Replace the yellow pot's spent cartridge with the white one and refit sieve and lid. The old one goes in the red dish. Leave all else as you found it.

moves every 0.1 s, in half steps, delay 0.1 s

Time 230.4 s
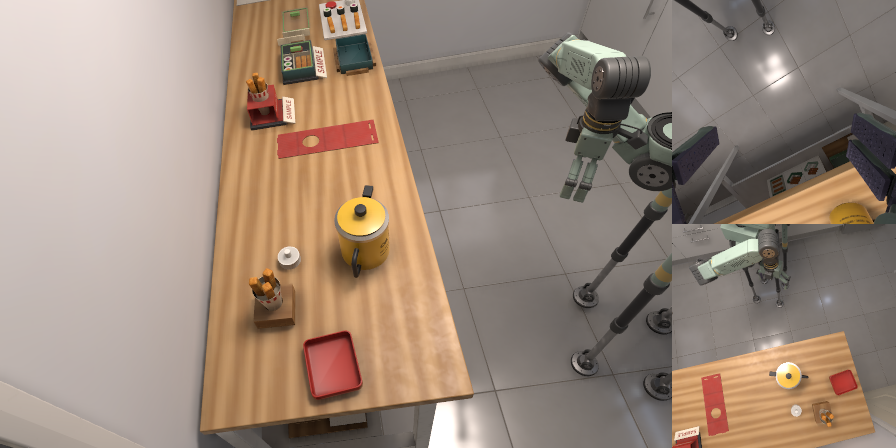C552 R607692417500600500456500410120e620675495

hold
B504501505
B513503517
B526507534
B538510549
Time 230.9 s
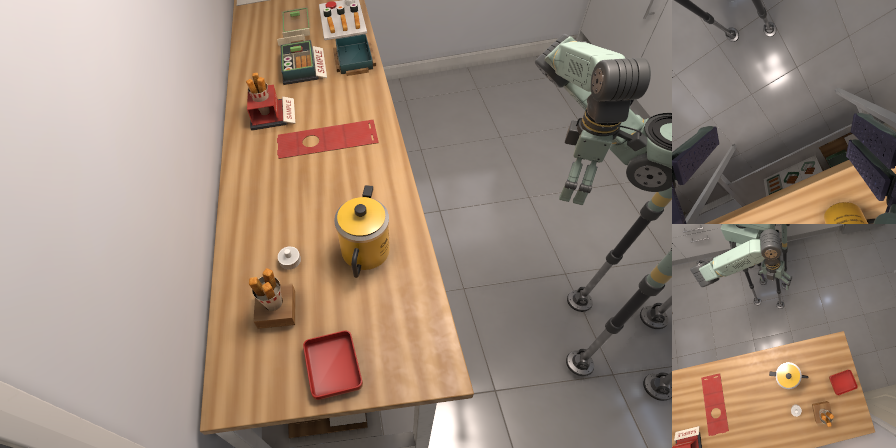C552 R605692414500600500459500409120e617675493

B548513562
B553515568
B554516571
B550515565
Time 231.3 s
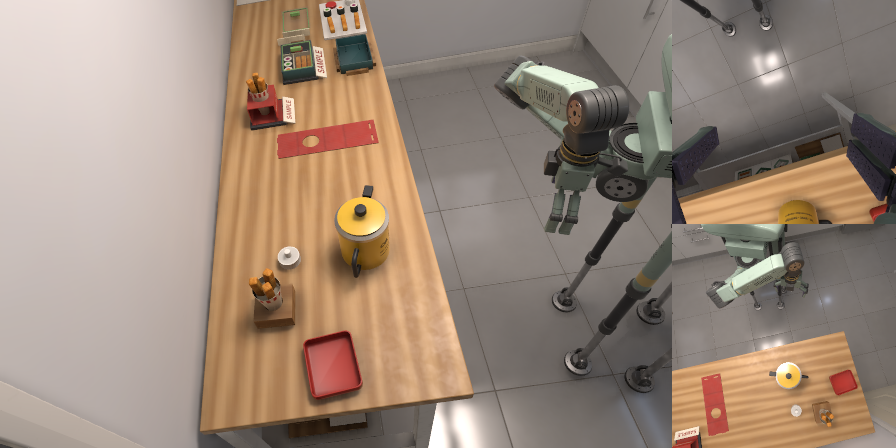C552 R589692395500600500476500403120e590674477

B543512557
B533509544
B521506529
B509503512
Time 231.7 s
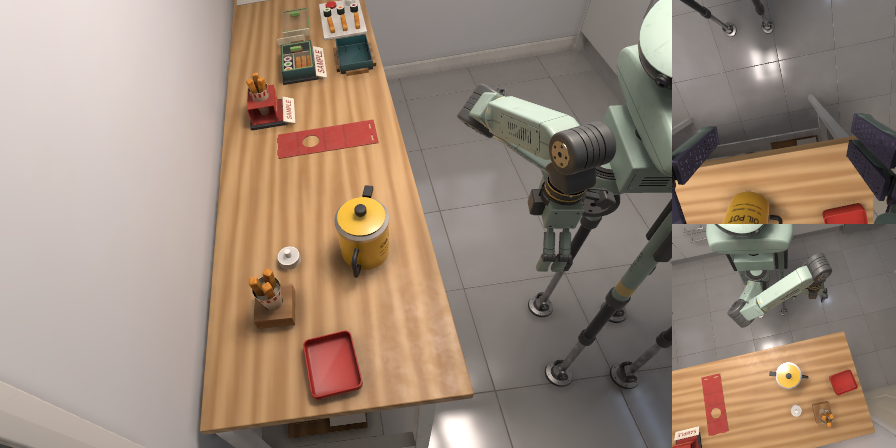C552 R579692376500600500491500400120e565674455

hold
hold
hold
hold
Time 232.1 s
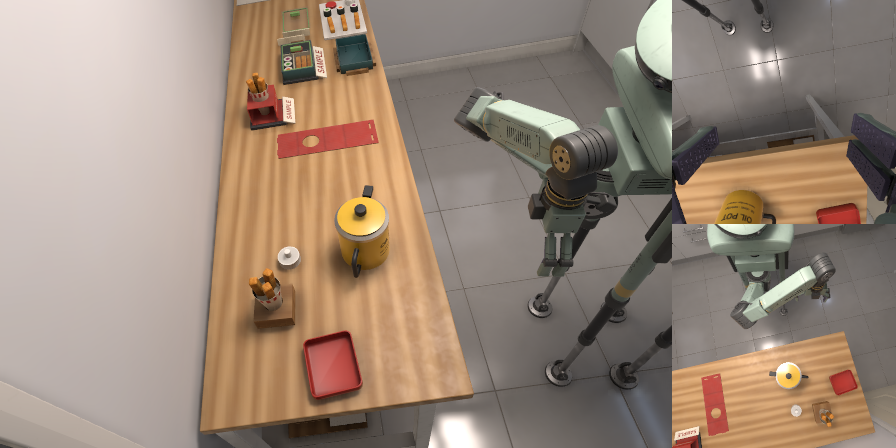C552 R579692375500600500492500400120e562674452

hold
R491498505496510501460
R479496509490518499460
R470494514486528498460
R466494515484532498460
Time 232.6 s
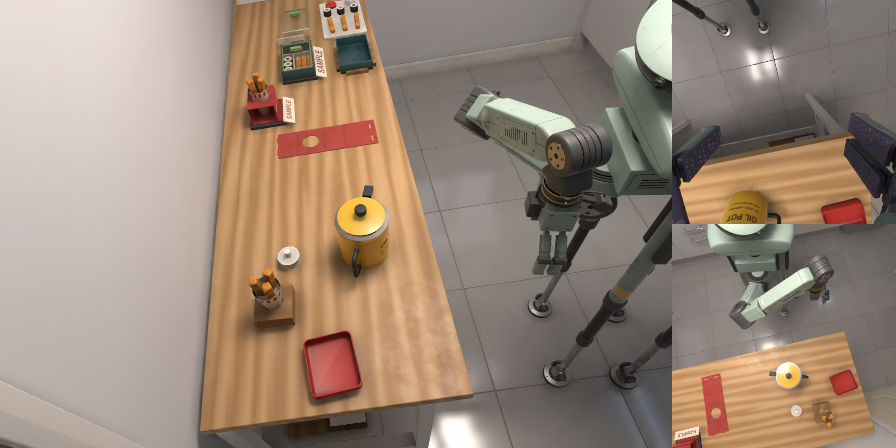C552 R577691376500600497486497401113e563675455

R462492517482536500460
R460492517480536501460
R462492517482536500460
R462492517482536498468
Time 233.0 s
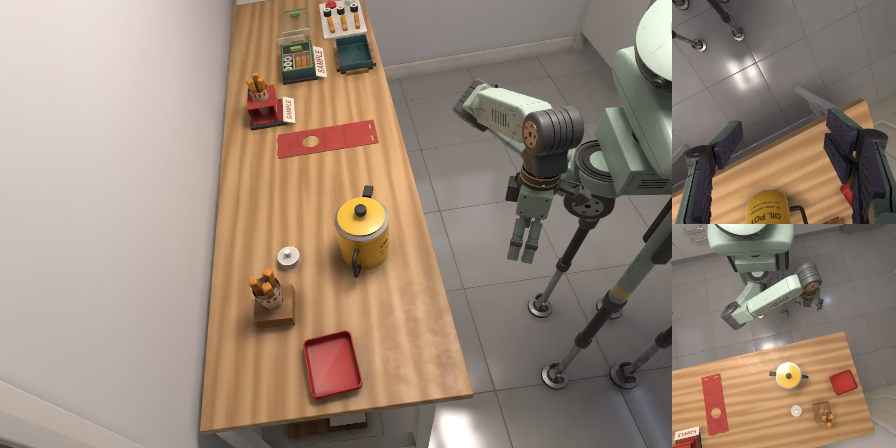C552 R569690379498599484462485409078e564678465

R462492517482536498500
R462492517482534498500
R460492517482536500500
R460492517482536500500
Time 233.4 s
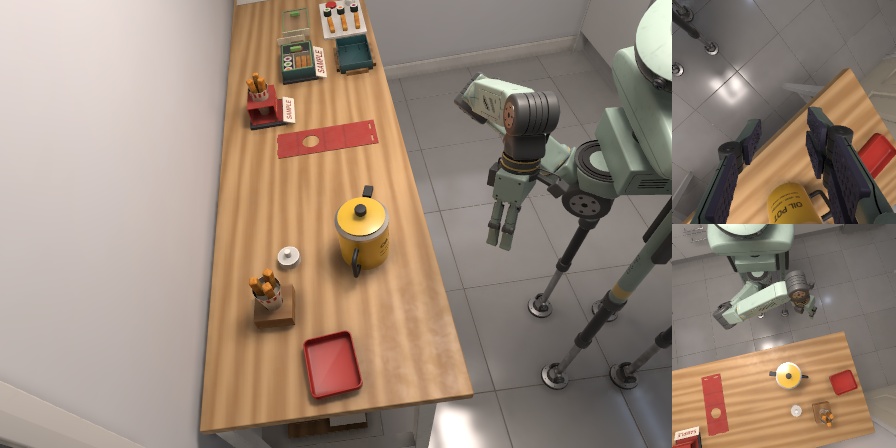C552 R561688383494596473440474424046e567680474

R460492519482536500500
R462492517482536500500
R462492517482536498500
R460492517480536499500
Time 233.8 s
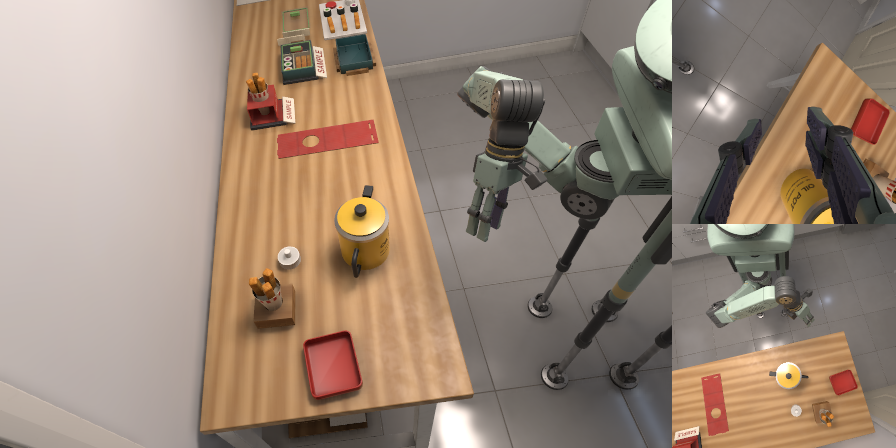C552 R553687386485592463423466445046e570682482

R460492519480536501500
R460492519482536500500e501524522
R462490517482536498500e496526517
R460492517482536498500e505518520
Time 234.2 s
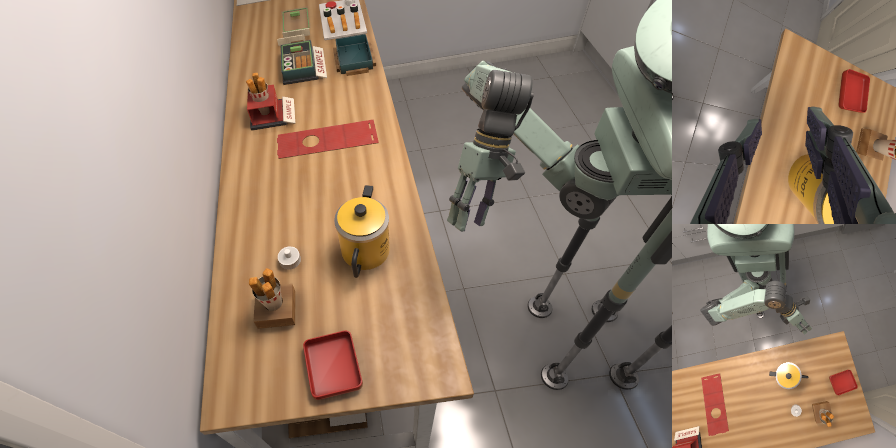C552 R545685390475586456412460472046e573685489

R460492519482536500500
R462492519482536500500
R462492517482536500500
R460492517482536500500
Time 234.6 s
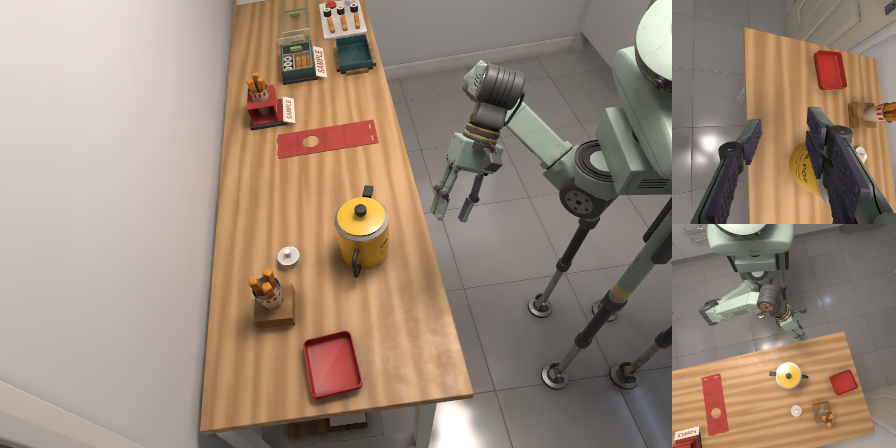C552 R537683394464580453409459501046e576688493

R460492519482534498500e499518510
R460492519482536498500e491524507
R460492517482536500500e499512508
R462492519482536500500
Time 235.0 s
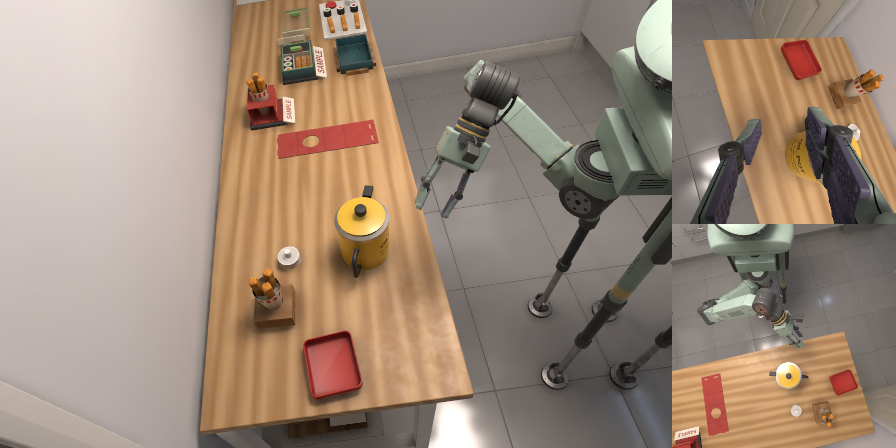C552 R529682398453574453412462529046e577691496

R462492521482536500500
R460492519482536498500
R460490519482536500500e506496503
R462492519482536500500e490512497
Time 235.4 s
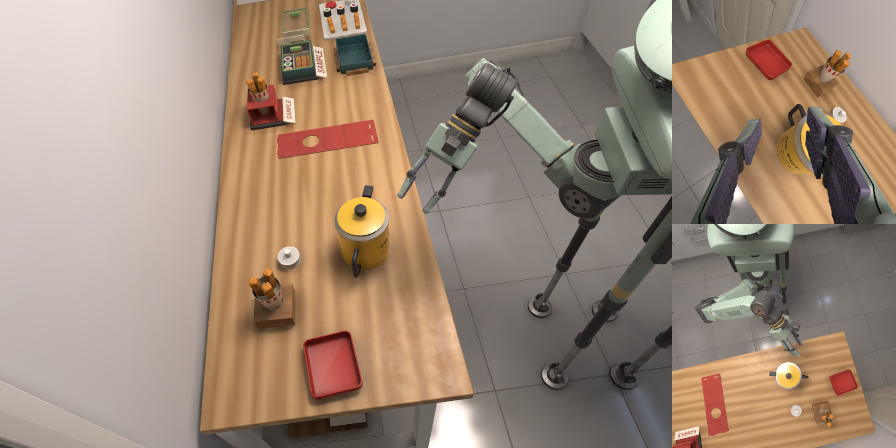C552 R520680402441569458423468555046e580689498

R462494519482536500500e487510496
R460492519482536498500
R460490519482536500500e499494496
R462492519482536500500e485508490
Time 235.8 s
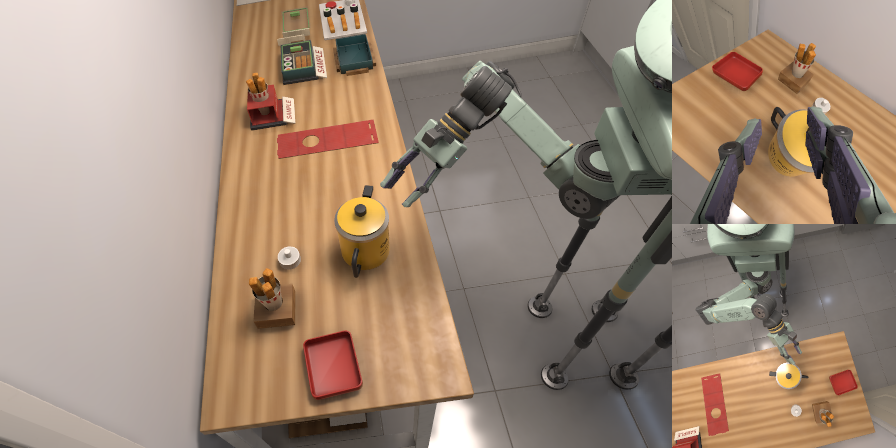C552 R512678406432564465440477577046e578690498

R460494519482536500500e482506486
R460492519482536498500e490496487
R462490521482536500500e488496485
R466492519482534500500e478506483
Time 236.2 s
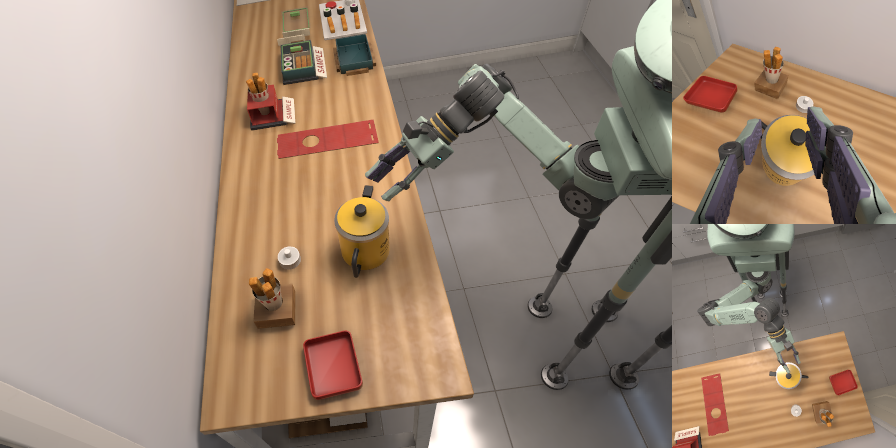C552 R504677410424561476462489592046e576690495

R470496516486528500500e480506485
R477496511490520499500
R489496506494512501500
R496498503
